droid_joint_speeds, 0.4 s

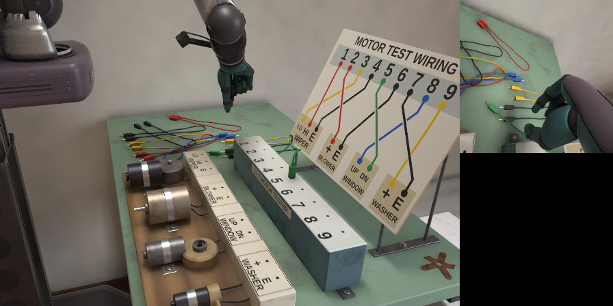R joints -16 50 -43 113 -91 -66 38, 468 -18 164, -1 0 -100, 52 85 0, 9, tips 15 30 124, 16 64 125, 6 43 74, -10 40 66, -21 39 60. Torso joints 799. Base. Camera 148 -930 489, 30 85 -43, 94 -33 0

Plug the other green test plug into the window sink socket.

[0.22, 0.56, 0.31, -0.35, 0.21, -0.11, 0.41, 0.90, 0.000, 0.000, 0.000, 0.000, 0.000, 0.000, 0.000, 0.000, 0.000, 0.000, 0.000, 0.000, 0.000, 0.000, 0.000, -0.001, 0.000, 0.000, 0.000]
